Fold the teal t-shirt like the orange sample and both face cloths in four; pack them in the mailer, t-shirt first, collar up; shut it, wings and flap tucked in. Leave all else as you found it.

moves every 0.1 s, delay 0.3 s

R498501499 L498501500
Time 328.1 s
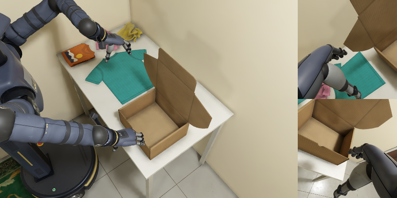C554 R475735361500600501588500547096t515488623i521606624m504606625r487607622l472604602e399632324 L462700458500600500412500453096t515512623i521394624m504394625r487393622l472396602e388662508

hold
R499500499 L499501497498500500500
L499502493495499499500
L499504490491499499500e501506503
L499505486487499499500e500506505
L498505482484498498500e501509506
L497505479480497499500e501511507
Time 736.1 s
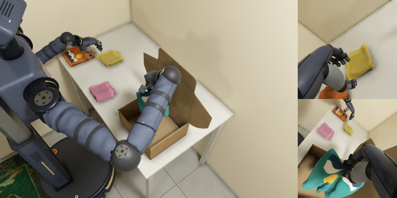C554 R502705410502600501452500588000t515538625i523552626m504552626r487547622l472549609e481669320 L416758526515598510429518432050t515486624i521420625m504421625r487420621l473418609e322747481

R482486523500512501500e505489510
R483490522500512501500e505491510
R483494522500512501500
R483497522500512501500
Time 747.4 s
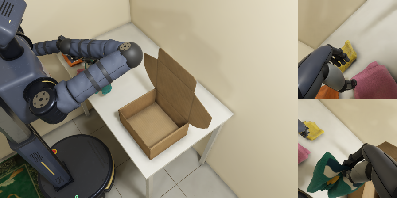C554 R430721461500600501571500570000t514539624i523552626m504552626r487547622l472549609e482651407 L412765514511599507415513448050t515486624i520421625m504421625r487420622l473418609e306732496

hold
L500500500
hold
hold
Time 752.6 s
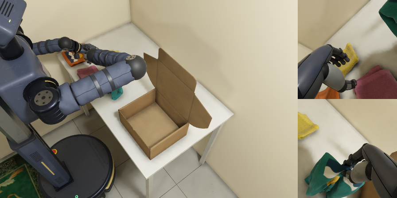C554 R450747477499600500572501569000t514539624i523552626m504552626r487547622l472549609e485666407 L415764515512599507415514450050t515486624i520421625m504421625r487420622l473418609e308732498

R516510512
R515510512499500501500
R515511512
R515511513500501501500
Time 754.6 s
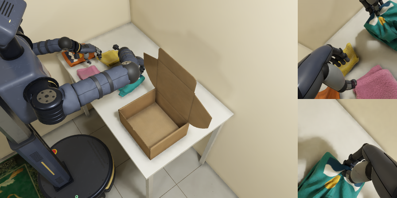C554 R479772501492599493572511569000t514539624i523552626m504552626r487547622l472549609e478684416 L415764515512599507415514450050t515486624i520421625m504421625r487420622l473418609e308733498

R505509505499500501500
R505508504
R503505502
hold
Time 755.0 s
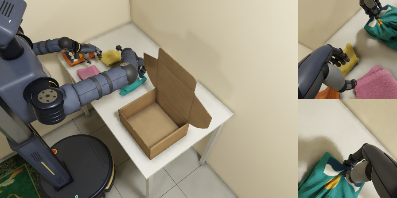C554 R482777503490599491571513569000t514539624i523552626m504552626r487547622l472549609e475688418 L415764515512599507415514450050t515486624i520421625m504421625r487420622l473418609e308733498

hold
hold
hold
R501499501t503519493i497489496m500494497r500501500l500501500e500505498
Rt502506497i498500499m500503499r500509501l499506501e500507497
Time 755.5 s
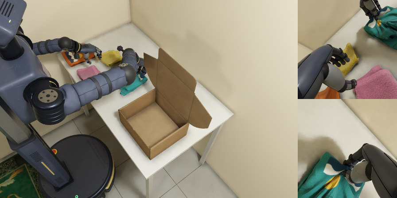C554 R483779504491599491571513569000t514539624i523552626m504552626r487547622l472549609e474691420 L415764515512599507415514450050t515486624i520421625m504421625r487420622l473418609e308733498

R501499501t501489500i499515500m500513500r499518501l498523501
R501499501t502481500i499521499m500516499r500525500l499525500e500505499
R501498501t501479500i499521499m500514499r501520500l501518499
R502498501t500488501i500513499m500512500r501511499
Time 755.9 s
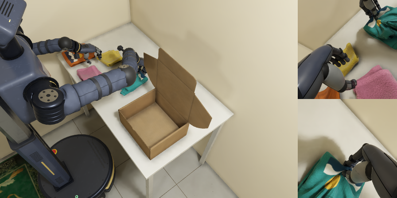C554 R483779505491599491571513569000t513538624i522552626m504553626r487549622l472550610e474692419 L415764515512599507415514450050t515486624i520421625m504421625r487420622l473418609e308732498

R502498501t500496500l501504499
R501499501i500500499e499505499
R501498501m500501500e499507499
R502498500e500505498
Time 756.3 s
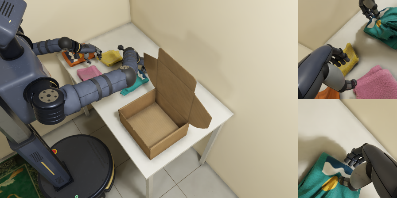C554 R484778505491599491571513569040t515518624i521574626m504572625r488574622l472574610e474693419 L415764515512599507415514450050t515486624i520421625m504421625r487420622l473418609e308733498

R500492499i500500501
R498484498501500499500
R497479497503500497500
R495479495503500497500
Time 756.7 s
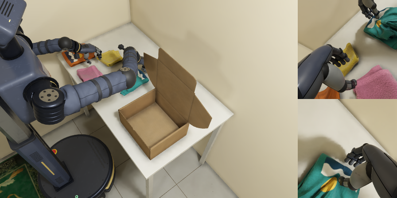C554 R485777505491599491571513569040t515519624i521574625m504574625r488575622l472577609e474695418 L415764515512599507415514450050t515486624i520421625m504421625r487420622l473418609e308732498

R494480492503500498500
R492482490503498498500
R491484486503496498500
R489485481503495499500e515487480
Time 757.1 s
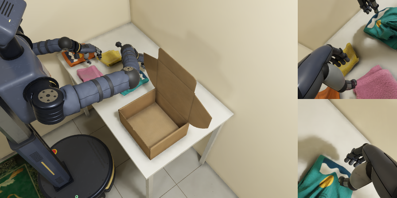C554 R483768504494600494572508569040t515519624i521574626m504574625r488575622l472577609e478690414 L415764515512599507415514450050t515486624i520421625m504421625r487420622l473418609e308732498

R489486475503495499500e516486476
R488487471503495498500
R486489468503495498500
R485492467503494499500
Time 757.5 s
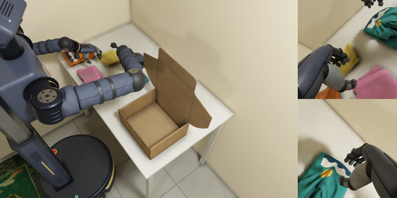C554 R479761497497600499568502573040t515519624i521574626m504574625r488575622l472577609e484685407 L415764515512599507415514450050t515486624i520421625m504421625r487420622l473418609e308732498

R485495468503494499500
R486497469503495499500e509498472
R486499472503495500500e507498475
R486500474502495501500
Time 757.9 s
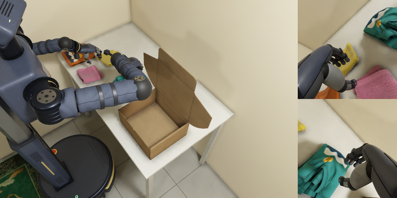C554 R473757483500600504561496579040t515519624i521574626m504574625r488575622l472577609e490682394 L415764515512599507415514450050t515486624i520421625m504421625r487420622l473418609e308732498

R486501476501495501500
R486502477501495500500
R487502478501496500500
R488502480501497501500e502501484
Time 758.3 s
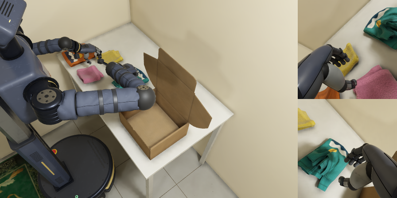C554 R467756472500600509555493583040t515519624i521574626m504574625r488575622l472577609e494682383 L415764515512599507415514450050t515486624i520421625m504421625r487420622l473418609e308732498

R490502483501497501500
R491502486501497500500
R495502492
hold
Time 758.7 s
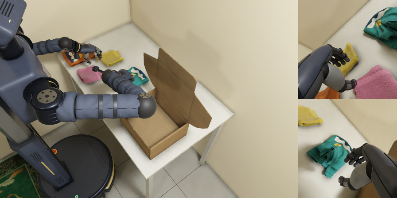C554 R462757462499599511551491586040t515519624i521574626m504574625r488575622l472577609e495684375 L415764515512599507415514450050t515486624i520421625m504421625r487420622l473418609e308733498

R500500500
hold
R500500500t500501500i500499499r500499500l500499500 L501499499t500496500i501504500m500504500r500504500l500505500
R501501500501500501500m500499500 L504498496499501500500t500495500r500505500
R502503501 L508497494498502499500t500495500i500504500m500504500r500505500l500505500
R503504502501501502500t500501500 L512497492498503499500t500498500i500500501m500500501
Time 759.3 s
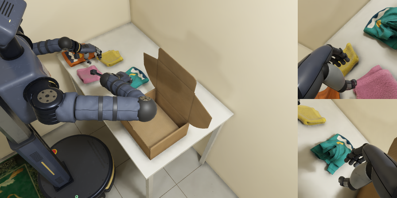C554 R460758460499599511549491587040t515519624i521574626m504574625r488575622l472577609e495685372 L415764515512599507415514450050t515486624i520421625m504421625r487420622l473418609e308733498

R503504503502501502500 L514496490497504498500t501494499i500503500m500501500
R504505503502501502500 L516497489496504498500t500499500i500500501
R504505502502501502500 L517497489496504498500t500495499i500503499m500502499
R504506503503501502500 L517498487496505498500t500500501i500501500m500501500
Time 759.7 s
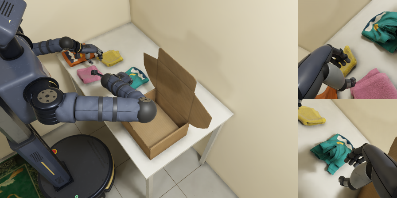C554 R460759460497599512549491586038t515520624i521573625m504574625r488574622l472576609e495685371 L418763513513599505414514452041t515481624i521425625m504425625r487426622l473423609e311734499

R505506503503501502500 L518499487496505498500t500501501
R505506503503501502500 L519500487495505498500
R505506503503501503500 L519500487495505498500t500502500
R505506504503501503500 L518501487496505498500
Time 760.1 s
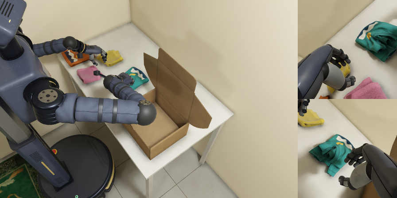C554 R462761461494599515551490586038t515520624i521573625m504573625r488574622l472576609e494688369 L424762508516599499411514456036t515477624i521427625m504426625r487426622l473424609e317736500

R504505503502501502500 L518504487496505498500
R504506503502501502500 L517506488496506498500
R504505503503501502500 L516507488496506498500
R504505503503501502500 L515507489496505499500
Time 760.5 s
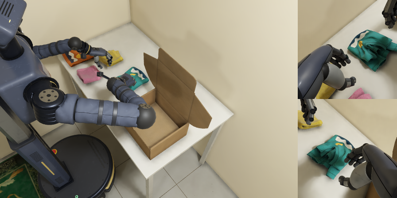C554 R464763463491598520552488584038t515520624i521573625m504573625r488574622l472576609e494691367 L433762502518598491408514462038t515479625i521427625m504426625r487426622l473424609e324739500

R503504502502501502500e499502501 L514507490497504499500
R503503502502501501500 L512507492498503499500
R502503502502501501500 L509507493498503499500
R501502501 L505503496
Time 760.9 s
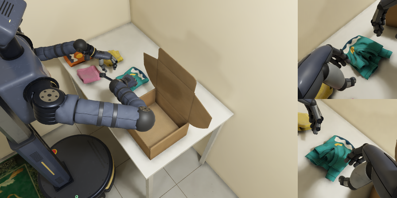C554 R466766465488596524554486583038t515520624i521573625m504573625r488574622l472576609e493693366 L441765496519597483406513470039t515480625i521427625m504426625r487426622l473424609e330741500

hold
L500500500
hold
R500501500
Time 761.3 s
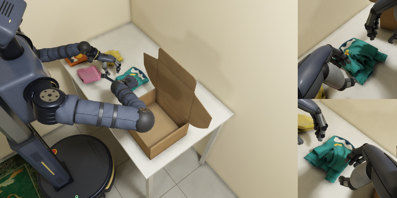C554 R467767466487596526556486582038t515520624i521573625m504573625r488574622l472576609e493694366 L445768493520596479405514473039t515480625i521427625m504426625r487426622l473424609e334742499

R500503502 L502503499
R499505505 L504505497
R499507507 L506507496
R499509508 L506509496
R499511507 L506511496
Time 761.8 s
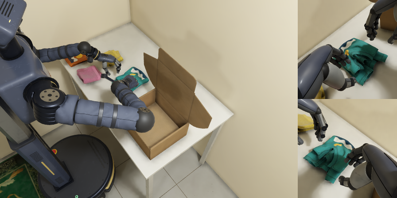C554 R467768466487596526556485582038t515520624i521573625m504573625r488574622l472576609e493695366 L445768493520596480405514473039t515480625i521427625m504426625r487426622l473424609e334742499

R499512507 L505512497
R499512505 L504512497
R500512504 L504512497
R500513503 L503513498
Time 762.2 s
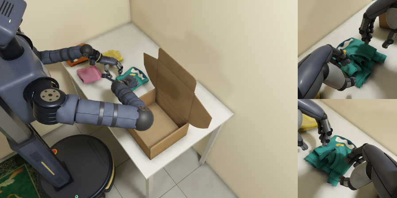C554 R466772469487596526556485582038t515520624i521573625m504573625r488574622l472576609e492698369 L448772491520596480405514473039t515480625i521427625m504426625r487426622l473424609e336744497

R500513502e498505505 L502513499
R500512501e498505504 L501512500
R499511501 L500512500
R499510501 L500510499
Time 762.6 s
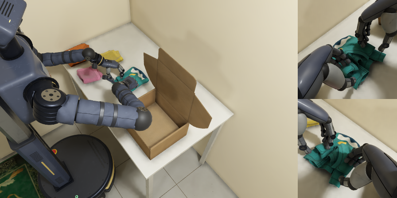C554 R466777471486596526556486582038t515520624i521573625m504573625r488574622l472576609e490702371 L450777490520596480405514473039t515480625i521427625m504426625r487426622l473424609e337745495

R500508500 L500508499
R501505498 L499505501
R502502497 L498502502
R503501497 L497502504m500500501
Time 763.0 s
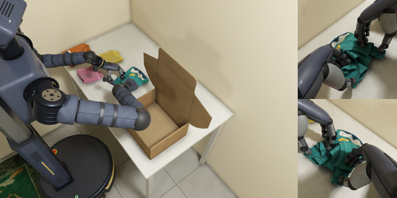C554 R466782472487596526555485582038t515520624i521573625m504573625r488574622l472576609e489704373 L450782490520596480405514473038t515480625i521427625m504426625r487426622l473424609e337746494

R503501496 L497502505
R503501496t499500500 L496502505
R502501496 L496502505
R502501496 L496502505
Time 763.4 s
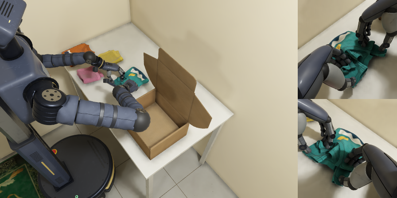C554 R466783471487596526556485582038t515521624i521573625m504574625r488574622l472576609e489705372 L449783491520596480405514473038t515480625i521427625m504426625r488426622l473424609e337746494

R503501496 L496502506t499500500m499501500
R503501496 L496502505
R502501497t499499501 L497502504
hold
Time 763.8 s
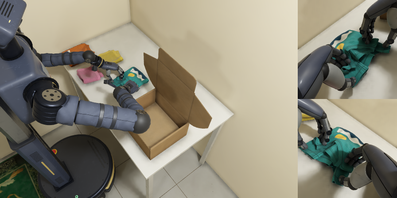C554 R467783469487596526555485582037t515521624i521573625m504574625r488574622l472576609e489705370 L448783493520596480405515474038t515480624i521427625m504426626r488426622l473424609e335745495

Rm500499500
Rt499498500
hold
R500500500 L499501502
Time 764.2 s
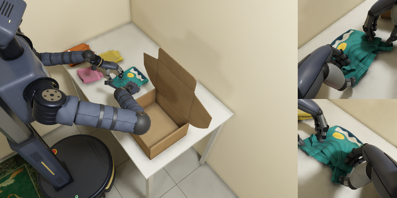C554 R468783468487596526556485582037t515521625i521573625m504574625r488574622l472576609e489705369 L447783494520596480405515474038t515480624i521427625m504427625r488426622l473424609e334744496

R500498499 L499499502r500501500
R500496499 L499497502
R501495500 L499496502
R501496500 L499495502
Rt500501500 Lr500499500
Rm500501500
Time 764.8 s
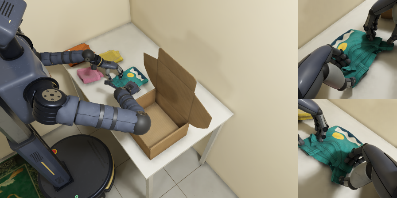C554 R468782467487596526556486582038t515520625i521573625m504573625r488574622l472576609e489704368 L447783494520596480405514474038t515480624i521427625m504427625r488426622l473424609e334744496

hold
hold
Rt500505500i500498501m500496500r500496500l500496500 Lt500496500i500503500m501504500r500503500l500504500
Rt500506500i500496501m500495500r500495500l500494500 Lt500495500i500505500m501506500r500505500l500505500
Rt500506500m500495500r500495500 Lt500495500i500505500r500505500l500505500
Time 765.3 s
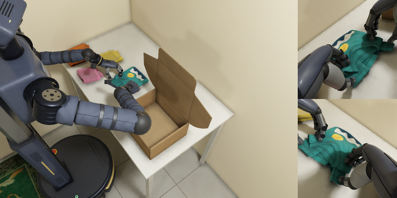C554 R468781467487596526556485582038t515520625i521573625m504573625r488574622l472576609e490703368 L447781495520596480405514473038t515480624i521427625m503427625r488426622l473424609e334744497

Rt500506500i500494500m500495500r500495500l500495500 Lt500495500i500505500m500506500r500505500l500505500
Rt500505500i500493500m500495500r500495500l500495500 Lt500496500i500505500m500506500r500505500l500505500
Rt500505500i500493500m500495500r500495500l500495500 Lt500495500i500505500m500506500r500505500l500505500
Rt500505500i500493500m500495500r500494500l500495500 Lt500495500i500505500m500506500r500505500l500505500
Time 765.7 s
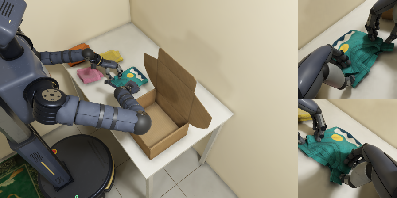C554 R468781467487596526556485582028t515526625i521569626m504569625r488569622l472570609e490703368 L447781495520596480405514473028t515475624i521432625m504433626r488431622l473429609e334744497

Rt500505500i500493500m500495500r500494500l500495500 Li500505500m500506500r500505500l500505500
Rt500505500i500493500m500495500r500494500l500495500 Lt500495500i500505500m500506500r500505500l500505500
Rt500506500i500493500m500495500r500494500l501495500 Lt500495500i500505500m500506500r500505500l500505500
Rt500506500i500493500m500495500r500494500l501495500 Lt500495500i500506500m500506499r500505500l500505500
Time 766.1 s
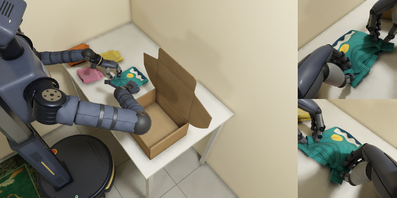C554 R468781467487596526556485582014t515532625i521561626m504563625r488562622l472564609e490703368 L447781495520596480405514473015t515469625i521438625m504440626r488437622l472435609e334744497

Rt500506500i500492499m500494500r500494500l500495500 Lt500495500i500506500m500506499r500505500l500505500
Rt500507500i500493498m500494500r500494500l500495500 Lt500495500i500506500m500506500r500505500l500505500
Rt500507499m500494499r500494500l500495500 Lt500495500i500506499m500505500r500505500l500505500
Rt500507499m500494500r500495499l500495500 Lt500494500i500507499m500505500r500505500l500505500
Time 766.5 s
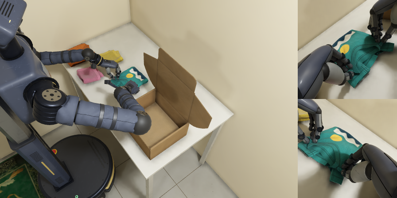C554 R468781467487596526556485582002t515538625i521554626m504557626r488555622l473559609e490703368 L447781495520596480405514473005t515464625i521443626m504446626r488442622l472441609e334744497

Rm500495499l500495500 Lt500492499m500504499r500505500l500505500
Rt502511496i500495498m500499499 Lt500493498i500502499m500503498r500505500l500504500
Rt503521493i499490496m500496497 Lt501487496i499505498m500505497
Rt503527490i498487495m501494497 Lt502480493i499507497m501508496
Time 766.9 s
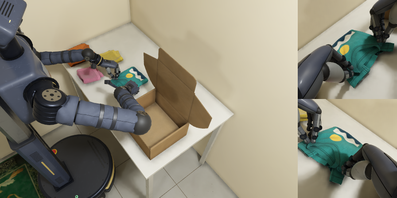C554 R468781467487596526556485582000t514540626i521549625m504550626r488548622l472552609e490703368 L447781495520596480405514473000t515462626i522449626m504450627r487449622l472447609e334744497

Lt503474490i499510496m501509496
hold
Lt503475490
Li497508496m501510495
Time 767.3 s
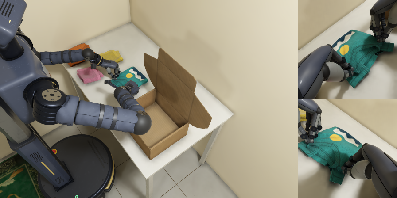C554 R468781467487596526556485582000t513543625i521548625m504549625r488547621l472549609e490703368 L447781495520596480405514473000t514461626i521453624m504450627r487453622l472451609e334744497

hold
hold
hold
hold
hold
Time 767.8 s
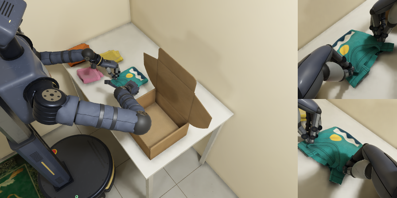C554 R468781467487596526556485582000t512543625i517550625m505550626r488547621l472549609e490703368 L447781495520596480405514473000t515459625i523453625m504449627r487453622l472451609e334744497

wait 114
R499500498 L498500499
R497499497 L497500498
R497499497 L496500498
R497500497 L496500498
R497500497 L496500498
R496500498 L496500498
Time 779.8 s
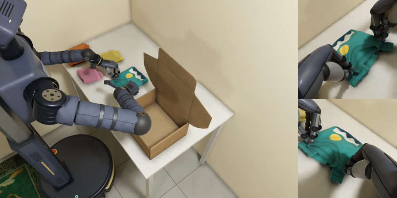C554 R468781467487596526556485582000t512543625i517550625m505550626r488547621l472549609e490703367 L446781494520596480405514473000t515459625i522453625m505449627r487453622l472451609e333744497

R497500498 L496500498
R497500497 L496500498
R497500497 L497500497
R497500497e501497501 L497500498
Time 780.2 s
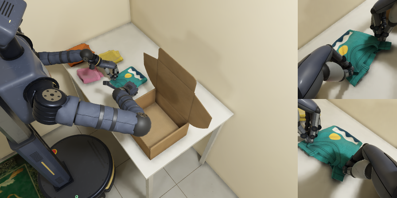C554 R467781466487596526556485582000t512543625i517550625m505550626r488547621l472549609e489704366 L445781494520596480405514473000t515459625i522453625m505449627r487453622l472451609e332744496

Rt503500499i504501500m499501500r500504500l500504500e501497502 L498500499
R499499500
Rt503505498i503497499m499498499r500501501l500502500
Rt502516495i500490496m500495498r500497501l500497500
